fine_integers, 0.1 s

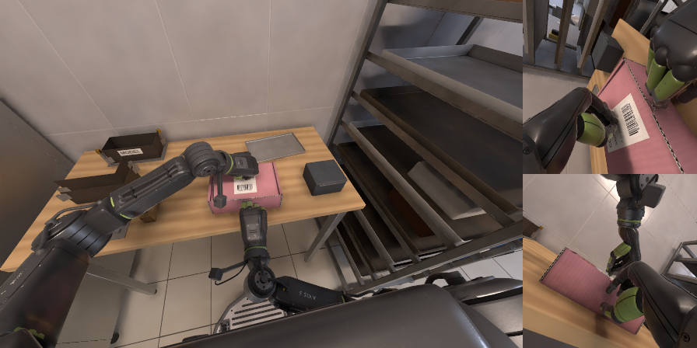R 391 -21 48, 79 -3 -62, 62 -5 79, 8, tips 15 30 125, 16 63 125, 6 44 74, -10 40 66, -22 39 59. L 493 -34 96, 45 3 -89, -9 100 -1, 0, tips 13 -40 122, 22 -48 124, 4 -49 125, -13 -51 122, -27 -53 109. Base. Head -11 49. Camera 98 -14 555, 65 -12 -75, -19 -98 0
39080,-2090,4812,17302,16222,8056,795,1492,3027,12450,1567,6269,12498,635,4374,7406,-990,4002,6619,-2158,3948,5938,49279,-3430,9584,-1262,26675,147,0,1325,-4003,12216,2155,-4834,12442,431,-4942,12508,-1260,-5077,12190,-2717,-5261,10943,0,0,0,-1890,8495

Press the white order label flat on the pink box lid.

39094,-2092,4809,17305,16219,8056,831,1463,2983,12451,1550,6301,12506,628,4379,7422,-994,4000,6573,-2171,3961,5882,46968,-3148,8769,-1231,26806,275,51,1446,-4163,12168,2172,-5028,12485,437,-4884,12484,-1260,-5072,12191,-2723,-5330,10942,-2,2,0,-1870,8481
